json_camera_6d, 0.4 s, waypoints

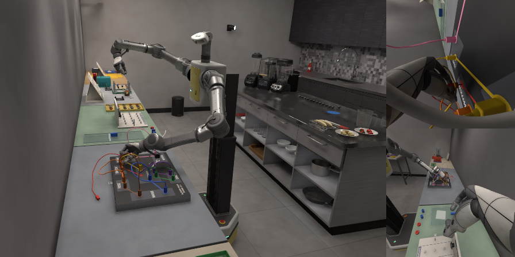R -527 -421 2246, 41 88 23, -13 31 -94, 14, tips 16 29 122, 18 73 123, 7 47 80, -11 44 71. L -395 184 1581, -70 68 -22, 55 32 -77, 0, tips 18 -40 122, 19 -63 123, 7 -48 68, -11 -47 60. Base. Camera 759, 4 -95 -32
{"right": {"position": [-0.527, -0.421, 2.246], "rotation": [0.904, -0.356, -0.237, -0.127, 0.305, -0.944], "gripper": 0.014, "thumb": [0.016, 0.029, 0.122], "index": [0.018, 0.073, 0.123], "middle": [0.007, 0.047, 0.080], "ring": [-0.011, 0.044, 0.071]}, "left": {"position": [-0.395, 0.184, 1.581], "rotation": [0.454, 0.656, 0.603, 0.555, 0.322, -0.767], "gripper": 0.000, "thumb": [0.018, -0.040, 0.122], "index": [0.019, -0.063, 0.123], "middle": [0.007, -0.048, 0.068], "ring": [-0.011, -0.047, 0.060]}, "base": [0.000, 0.000, 0.000]}

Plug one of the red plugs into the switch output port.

{"right": {"position": [-0.527, -0.421, 2.246], "rotation": [0.904, -0.356, -0.237, -0.127, 0.306, -0.943], "gripper": 0.014, "thumb": [0.016, 0.029, 0.122], "index": [0.017, 0.073, 0.123], "middle": [0.006, 0.047, 0.081], "ring": [-0.011, 0.043, 0.071]}, "left": {"position": [-0.394, 0.187, 1.582], "rotation": [0.455, 0.656, 0.603, 0.556, 0.320, -0.767], "gripper": 0.000, "thumb": [0.022, -0.072, 0.104], "index": [0.025, -0.032, 0.101], "middle": [0.007, -0.048, 0.068], "ring": [-0.011, -0.047, 0.060]}, "base": [0.000, 0.000, 0.000]}
